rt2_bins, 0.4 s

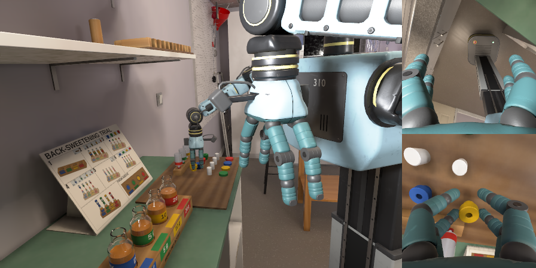R 268 -556 67, 0 0 -100, 28 96 0, 24, tips 19 -20 131, 19 20 131, -19 22 132, -19 -23 132. L 330 199 331, 0 0 -100, 0 -100 0, 112, tips 19 66 131, 19 -66 131, -19 -66 131, -19 66 131. Base. Camera 517 514 485, -24 -94 -25, -96 26 -6

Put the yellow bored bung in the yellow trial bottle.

0 162 191 160 128 128 128 201 128 129 128 128 128 128 128 126 127 128 130 127 128 128 128 128 128 128 0 128 128 128 128 128 128 128 128 128 128 128 128 128 128 128
